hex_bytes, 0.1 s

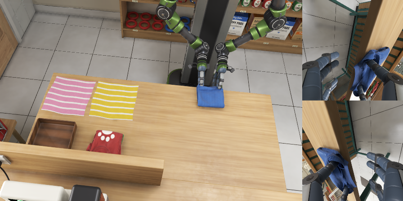R 362 1364 1038, 2 70 -72, 17 70 69, 66, tips 0 -42 145, 12 42 146, -12 42 146. L 462 1364 1031, -16 70 -69, 3 -70 -71, 66, tips 0 42 145, 12 -40 146, -12 -41 147. Base. Camera 1356, 3 83 56, 100 -4 0

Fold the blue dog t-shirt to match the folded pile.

80280280B85A7E57FF7C98008008008008008008008008008068098137AF8037FF7CE8008008008007F380D800800800800800800
